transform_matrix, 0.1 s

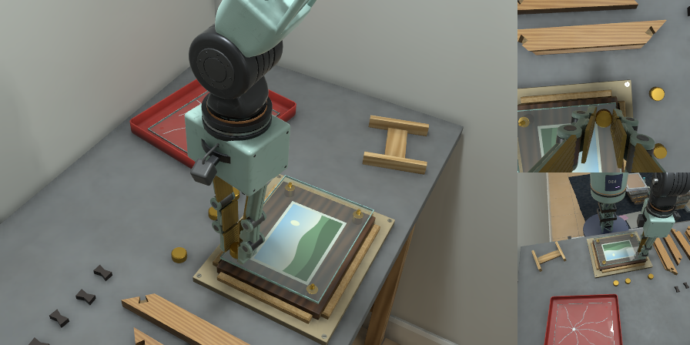R 784 -42 77, 0 -1 -100, 98 -22 0, 24. Camera 455 507 808, 35 -65 -68, -87 -49 2
matrix: 0.216 0.976 -0.003 0.784 0.976 -0.216 -0.007 -0.042 -0.008 -0.002 -1.000 0.077; gripper: 0.024

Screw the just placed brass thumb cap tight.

matrix: 0.552 0.834 -0.003 0.784 0.834 -0.552 0.000 -0.041 -0.002 -0.003 -1.000 0.077; gripper: 0.000
